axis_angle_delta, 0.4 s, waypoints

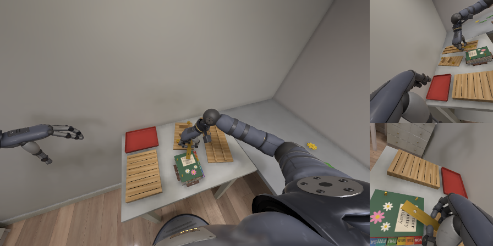R 447 -155 102, -13 -4 -99, 41 91 -9, 8, tips 18 30 106, 18 61 108, 6 44 67, -10 41 60, -21 40 54. L 484 315 281, 0 -24 -97, -51 84 -21, 96, tips 15 12 123, 21 -106 124, 4 -106 125, -13 -107 122, -28 -104 102. Base. Camera 126 -25 671, 64 -21 -74, -31 -95 0

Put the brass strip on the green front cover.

right position: -4.9 5.3 -0.1; rotation: 0.04 0.10 0.99 16.9; gripper: 0.4; thumb: 0.0 0.2 -0.1; index: 0.1 -0.4 -0.2; middle: 0.0 0.0 0.0; ring: 0.0 0.0 0.0; little: 0.1 0.0 0.1
base: 0.0 0.0 0.0
